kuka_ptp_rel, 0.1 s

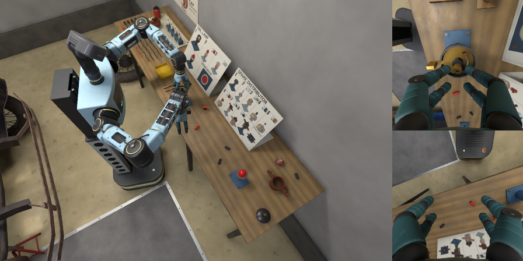R joints 125 53 -114 114 111 -86 -34, 423 -201 221, 0 0 -100, 0 100 0, 84, tips 19 -50 131, 19 50 131, -19 50 131, -19 -50 131. L joints 106 36 -105 101 103 -75 -103, 476 95 154, 3 -12 -99, 97 25 0, 24, tips 19 20 131, 19 -20 131, -19 -20 131, -19 19 131. Torso joints 726. Base. Camera 382 -799 1219, 10 48 -87, 98 -19 0

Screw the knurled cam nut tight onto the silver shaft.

R: GRIP(84.4)
L: GRIP(21.6)
L: SET_thumb({thumb_x 0.0, thumb_y -2.9, thumb_z 0.0})
L: SET_index({index_x 0.0, index_y 2.4, index_z 0.0})
L: SET_middle({middle_x 0.0, middle_y 3.1, middle_z 0.0})
L: SET_ring({ring_x 0.0, ring_y -2.7, ring_z 0.0})
